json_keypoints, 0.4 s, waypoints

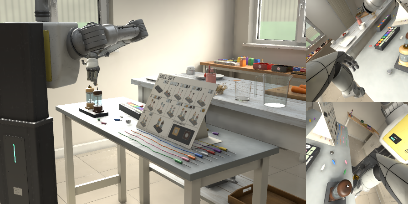R 455 -2 181, -1 0 -100, -89 -46 1, 5, tips 17 36 122, 19 67 124, 7 47 75, -11 44 67. L 702 236 221, -3 -1 -100, -53 85 0, 61, tips 12 -12 134, 25 -89 135, 7 -89 135, -11 -44 71. Base. Camera -1281 -1116 529, 89 39 -22, 40 -92 0
{"right": {"points": [456.3, -2.0, 301.2, 466.5, 3.6, 181.1, 444.2, -8.0, 181.3], "thumb": [17.2, 35.8, 122.2], "index": [18.7, 67.2, 123.7], "middle": [7.1, 47.1, 75.5], "ring": [-10.6, 44.0, 67.4]}, "left": {"points": [705.2, 237.2, 340.9, 680.4, 269.6, 221.0, 723.6, 201.4, 220.8], "thumb": [12.3, -12.3, 134.1], "index": [25.3, -89.3, 135.1], "middle": [6.9, -89.3, 135.3], "ring": [-10.7, -43.6, 71.1]}, "base": [0.0, 0.0, 0.000]}

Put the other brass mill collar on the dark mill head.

{"right": {"points": [471.3, 17.0, 303.3, 480.5, 21.8, 183.2, 461.5, 12.3, 183.3], "thumb": [17.2, 37.8, 121.5], "index": [18.8, 64.9, 122.5], "middle": [7.1, 47.2, 75.2], "ring": [-10.5, 44.0, 67.5]}, "left": {"points": [705.1, 236.8, 340.9, 680.3, 269.3, 221.1, 723.5, 201.1, 220.9], "thumb": [12.1, -12.5, 134.1], "middle": [6.9, -89.2, 135.4], "ring": [-10.7, -43.5, 71.2]}, "base": [0.0, 0.1, 0.000]}
